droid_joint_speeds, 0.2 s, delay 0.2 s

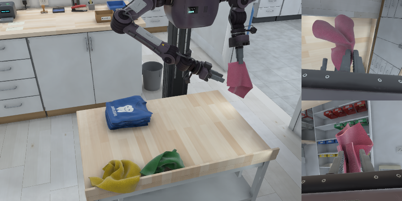R joints 72 54 -108 107 -1 11 63, 491 -5 1020, 29 88 -38, -95 31 0, 34. L joints 112 28 -106 113 -73 -13 82, 515 67 1114, 47 -2 -88, 88 -3 47, 5. Torso joints 833. Base. Camera 1561 -694 1713, -79 24 -56, 28 96 2

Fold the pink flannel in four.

[0.00, 0.00, 0.00, 0.00, 0.00, 0.00, 0.00, 0.69, 0.00, 0.00, 0.00, 0.00, 0.00, 0.00, 0.00, 0.94, 0.000, 0.000, 0.000, 0.00]
